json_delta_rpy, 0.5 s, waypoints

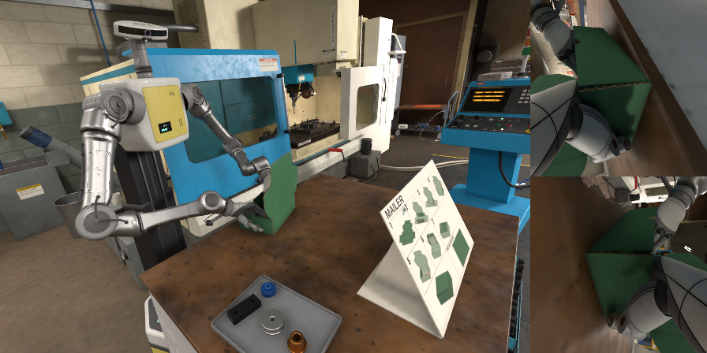R 546 -125 873, 75 -9 -65, 13 99 1, 5, tips 17 40 133, 25 61 134, 6 61 134, -11 62 131. L 575 95 872, 78 -5 -62, 8 100 3, 5, tips 16 -38 134, 24 -58 133, 6 -59 134, -11 -59 131. Base. Camera 867 -887 1404, -33 87 -36, 94 32 -9

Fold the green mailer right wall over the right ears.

{"right": {"position": {"x": 1.3, "y": -1.4, "z": -8.5}, "rotation": {"roll": -1.3, "pitch": -4.6, "yaw": 0.3}, "grip": 0.00, "thumb": {"thumb_x": 1.0, "thumb_y": 17.0, "thumb_z": -6.0}, "index": {"index_x": -1.0, "index_y": -8.0, "index_z": -3.0}, "middle": {"middle_x": 0.0, "middle_y": -4.0, "middle_z": -2.0}, "ring": {"ring_x": 0.0, "ring_y": -2.1, "ring_z": -0.3}}, "left": {"position": {"x": 0.8, "y": 0.5, "z": -7.4}, "rotation": {"roll": -1.5, "pitch": -1.6, "yaw": -2.5}, "grip": 0.00, "thumb": {"thumb_x": 2.0, "thumb_y": -21.0, "thumb_z": -7.1}, "index": {"index_x": 0.0, "index_y": 4.5, "index_z": -1.6}, "middle": {"middle_x": -0.2, "middle_y": 3.4, "middle_z": -1.7}, "ring": {"ring_x": 0.0, "ring_y": 0.5, "ring_z": -0.7}}, "base": {"forward": 0.0, "left": 0.1, "turn_left": 0.0}}
